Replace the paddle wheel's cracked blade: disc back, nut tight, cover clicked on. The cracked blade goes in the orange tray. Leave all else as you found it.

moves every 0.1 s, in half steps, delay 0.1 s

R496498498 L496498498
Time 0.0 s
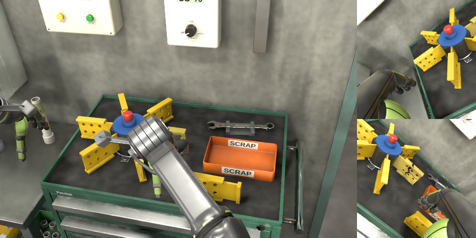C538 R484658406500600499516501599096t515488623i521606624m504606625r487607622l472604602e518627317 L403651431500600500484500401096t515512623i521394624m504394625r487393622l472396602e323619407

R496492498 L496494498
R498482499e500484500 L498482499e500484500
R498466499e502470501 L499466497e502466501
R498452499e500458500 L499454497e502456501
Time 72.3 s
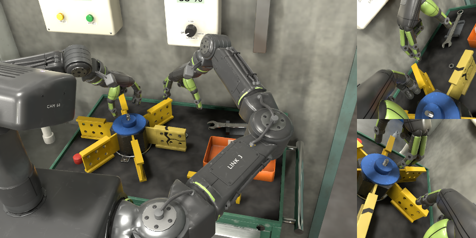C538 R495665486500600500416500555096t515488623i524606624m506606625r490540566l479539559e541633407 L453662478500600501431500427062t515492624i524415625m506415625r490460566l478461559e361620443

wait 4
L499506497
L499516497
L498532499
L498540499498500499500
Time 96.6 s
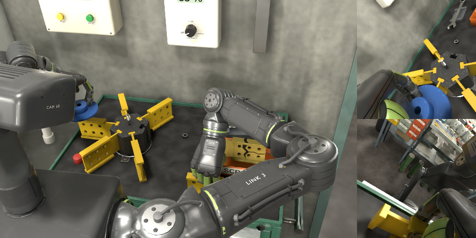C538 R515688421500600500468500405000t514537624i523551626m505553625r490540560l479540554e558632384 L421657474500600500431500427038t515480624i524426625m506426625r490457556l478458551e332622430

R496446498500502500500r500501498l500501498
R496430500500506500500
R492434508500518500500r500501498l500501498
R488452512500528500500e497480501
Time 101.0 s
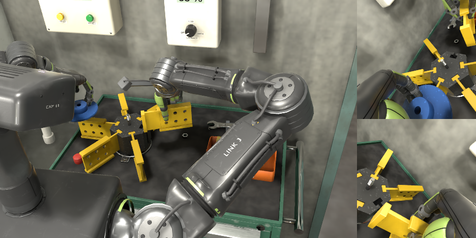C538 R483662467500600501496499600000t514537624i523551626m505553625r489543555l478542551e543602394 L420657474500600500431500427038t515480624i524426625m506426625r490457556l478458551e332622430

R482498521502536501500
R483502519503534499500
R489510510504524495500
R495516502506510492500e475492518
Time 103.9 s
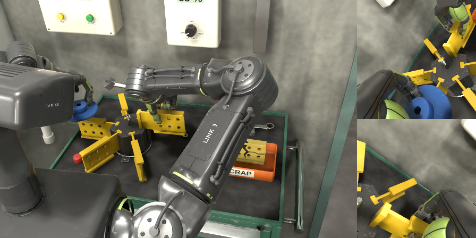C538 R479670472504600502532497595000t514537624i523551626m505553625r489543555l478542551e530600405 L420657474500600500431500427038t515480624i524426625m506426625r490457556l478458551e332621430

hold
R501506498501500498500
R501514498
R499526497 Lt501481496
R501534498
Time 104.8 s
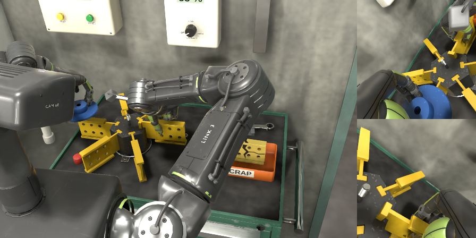C538 R479680472504600502532497595000t514537624i523551626m505553625r489543555l478542551e529604408 L420657474500600500431500427038t515480624i524426625m506426625r490457556l478458551e332621430

R501518498
R501512498
R500506496
hold
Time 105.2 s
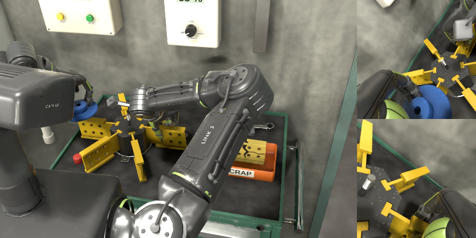C538 R479685472504600502532497595000t514537624i523551626m505553625r489543555l478542551e529607410 L420657474500600500431500427038t515480624i524426625m506426625r490457556l478458551e332621430

hold
R501498498
Rt502512496i499492497m500496498
Rt501504499i500497499m500499499
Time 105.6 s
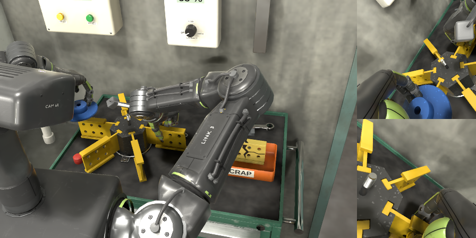C538 R479685472504600502532497595000t514537624i523551626m505553625r489543555l478542551e529607410 L420657474500600500431500427038t515480624i524426625m506426625r490457556l478458551e332621430

Rt500499500i500501500m500501500
Rt500497500i499503500m500503500
Rt500495500i500505500m500505500
Rt501484500i500523500m500517500r500498504l501498504
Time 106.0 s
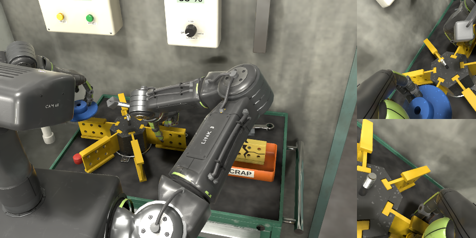C538 R479685472504600502532497595004t514535624i524553626m506555625r489543555l478542551e529607410 L420657474500600500431500427038t515480624i524426625m506426625r490457556l478458551e332621430

Ri499518500m500518500l500499503
Ri500514499r500498507l501498506
Rr500500504l500500503
Rt500499500m501501500r500500502l500500503
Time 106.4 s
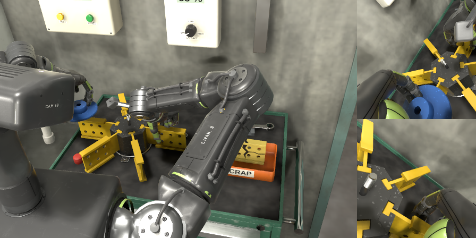C538 R479685472504600502532497595038t515520624i523572626m506573625r490541560l478540555e529607410 L420657474500600500431500427038t515480624i524426625m506426625r490457556l478458551e332621430

Rr500500502l500500502
hold
R501496498r500500502
R501484498r500500502l501500501
R501468498
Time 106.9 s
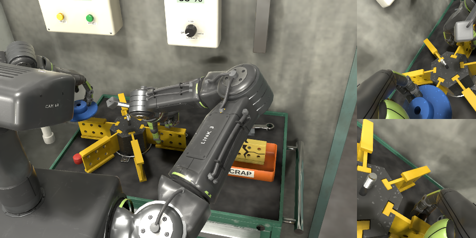C538 R479685472504600502532497595040t515519624i524574625m507574625r490541564l478539558e529607410 L420657474500600500431500427038t515480624i524426625m506426625r490457556l478458551e332621430

R502446496r500499501
R502432496e502468481
R502438496e499470482
R499458497
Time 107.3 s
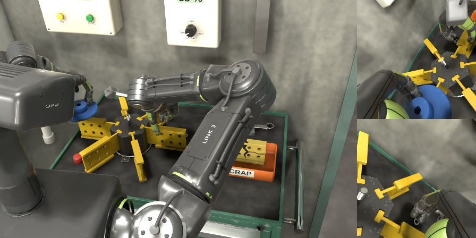C538 R479675472504600502532496595040t515519624i524575625m507574625r490540566l479539559e530602407 L420657474500600500431500427038t515480624i524426625m506426625r490457556l478458551e332621430

R499480497
R501492498
hold
hold
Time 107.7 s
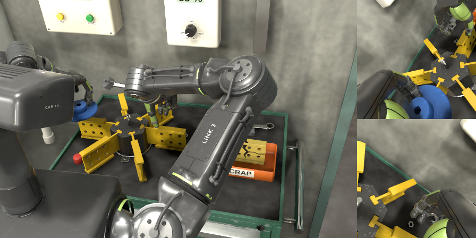C538 R479669472504600502532497595040t515519624i524575625m507574625r490540566l479539559e530600405 L420657474500600500431500427038t515480624i524426625m506426625r490457556l478458551e332622430

hold
Rt500497501i499505501m499496498
Rt500488502i497515502m498483488
Rt500477501i495521501m499471468 Lt500481496m501509497
Rt500474498i494523498m501477459
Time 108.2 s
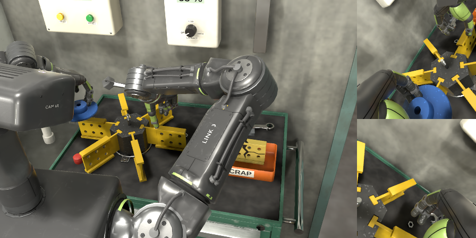C538 R479669472504600502532497595045t515514625i523581627m505567621r490540566l479539559e530600405 L420657474500600500431500427038t515480624i524426625m506426625r490457556l478458551e332622430

Rt500482497i494516497m501489466
Rm501497485
Rm500499494
Rm500500497
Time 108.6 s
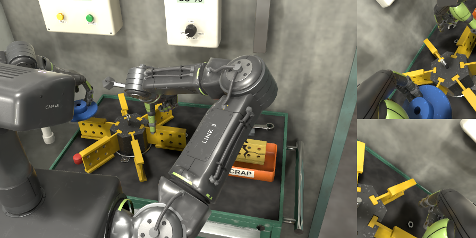C538 R479669472504600502532497595070t515489623i516604624m506543578r490540566l479539559e530600405 L420657474500600500431500427038t514480624i524427625m507426625r490457556l478458551e332622430

R501498498t500504501i500495501
R507498503502492501500t500511501i500488501 Lt503481497i498510498
R514498508499482502500t500514501i500488501
R521498511499472502500t500512497i500492498
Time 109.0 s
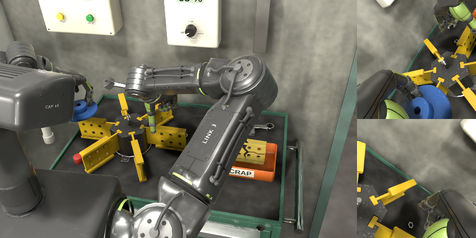C538 R479669473504600503530496595062t515494624i515597626m506543575r490540566l479539559e530600405 L420657474500600500431500427038t514480624i524427625m507426625r490457556l478458551e332622430

R524496515499464502500t500510492i500492489
R526496516500462500500t501512484i501489482
R526496516500462500500t501509486i501490485
R526496516499462502500t501511490i501490492e527518483
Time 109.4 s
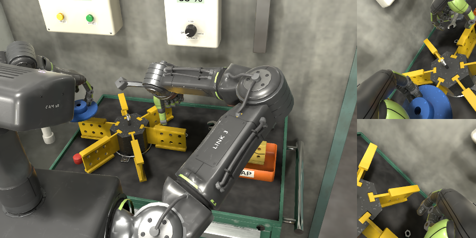C538 R484669476503600502506498600036t516511616i516581615m506543575r490540566l479539559e538604401 L420657474500600500431500427038t515480625i524427625m507426625r490457556l478458551e332622430

R525496517499462502500t500508497i500497500
R525496517500464500500t500505498i500496499m500500499
R525498517500464500500t501503499i501495499
R526496516500462500500i501495499
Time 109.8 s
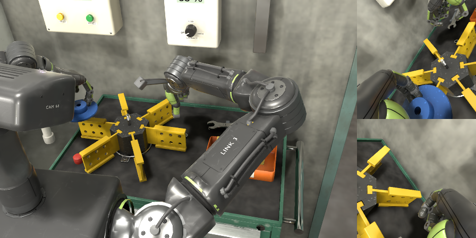C538 R489669480501600502478498598022t516521607i516574608m506543575r490540566l479539559e543609398 L420657474500600500431500427038t515480625i524427625m507426625r490457556l478458551e332622430

R526498516498462499500t500501500
R524502515498462499500t500502500
R521508516500462500500t500502499i501496499r500500499
R520518513500462500500t500502500i500500501r500501500
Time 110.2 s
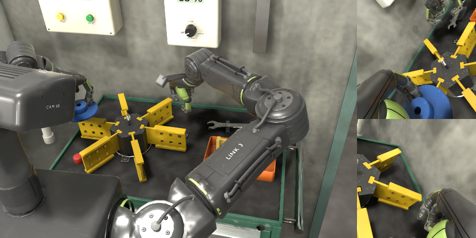C538 R494669484500600501452499588017t517524606i517569607m506543574r490540566l479539559e546615398 L420657474500600500431500427038t515480625i524427625m507426625r490457556l478458551e332622430

R517528512498462499500t500503499i500497499 L501498498t503480495m499509498
R512544507498464499500t500500501i499502501r500500501 L512498498
R507558503501466498500e489540521 L526500500
R504568500501472498500 L544504504
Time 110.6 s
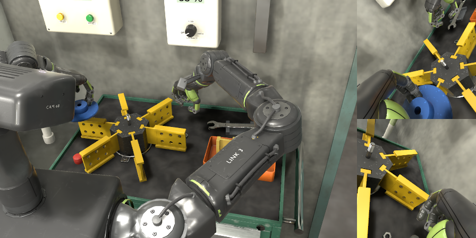C538 R498675487499600500430500571014t517527606i517567607m506543574r490541566l479539559e545625402 L421657474500600500431500427038t515480625i523427625m506426625r490457556l478458551e333621431

R503566499501476498500 L561504505
R502552496500482500500 L570506504
R502532496502488501500 L574506506
R499514497 L571506507t501481496
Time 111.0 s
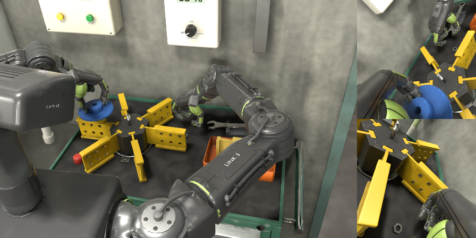C538 R499689488500600500418500557016t517525607i517569608m506543574r490540566l479539559e543633405 L433658476500600499431500427038t516480624i523427625m506426625r490457556l478458551e343621437

L569504506501500498500e566492524
L565504506
L557506505
L534512502
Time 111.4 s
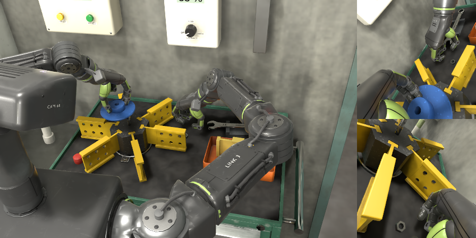C538 R499691488500600500417499555016t517525607i517569608m506543574r490540566l479539559e543635405 L449660478500600499431500427038t515480625i523427625m506426625r490457556l478458551e357619442

L513516499
L501510498
hold
Lt500481496
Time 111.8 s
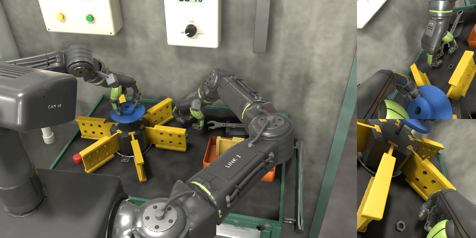C538 R499691488500600500417500555016t517525607i517569608m506543574r490540566l479539559e543635405 L454663478500600499431500427038t515480625i523427625m506426625r490457556l478458551e361621444

hold
R499498497
hold
L496498498
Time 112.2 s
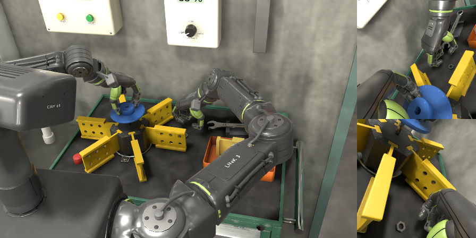C538 R499691488500600501417499555016t517525607i517569608m506543574r490540566l479539559e543635405 L454663478501600500431500427038t514480624i523427625m506426625r490457556l478458551e361621443

R497498497 L494498498
hold
hold
hold
R493508495500494500500 L499502497
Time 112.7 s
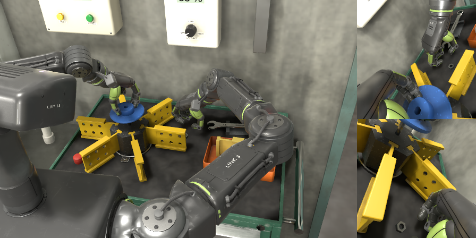C538 R498691488500600500417500555016t517525607i517569608m506543574r490540566l479539559e543635405 L453663478501600500431500427038t514480624i523427625m506426625r490457556l478458551e361621443

R488520493500488500500 L497508497
R484536491498484499500 L497512497
R485542489498484499500 L496512498
R489534491
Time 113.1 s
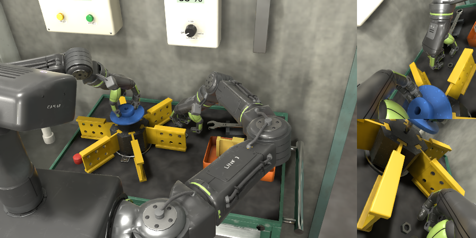C538 R497696487500600500413500549016t517525607i517569608m506543574r490540566l479539559e542638407 L453665478501600500431500427038t514480624i523427625m506426625r490457556l478458551e361622444

R495520496e494506504 L499500497
hold
R499500497
hold
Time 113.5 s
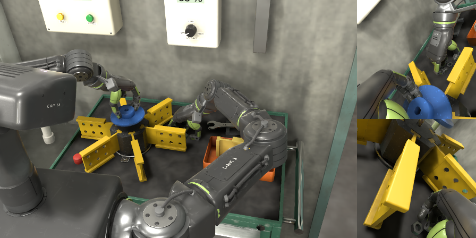C538 R496701486500600500411500546016t517525607i517569608m506543574r490540566l479539559e541640407 L453666478501600500431500427038t514480624i523427625m506426625r490457556l478458551e361622444

hold
Rt501505500i501494500 L498508499
L498520499
Ri501494500 L497530497t502482496i499509498m500508498
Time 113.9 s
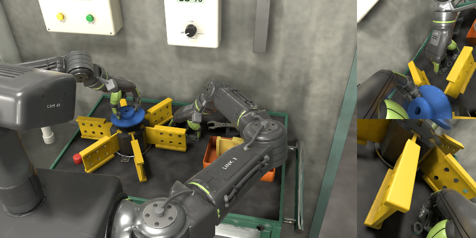C538 R496702486500600500411500546012t517528607i517566608m506543574r490540566l479539559e541640407 L453668478501600500431500427038t514480624i523427625m506426625r490457556l478458551e361623444

Rt500502500i501494500 L499532497
Ri501494500 L499526497t502483496
Rt499502500i500494500 L499516497t501487498i499507499m500506499
Rt500500498i500498498r500500499 Lt500496500i500502500m500502500
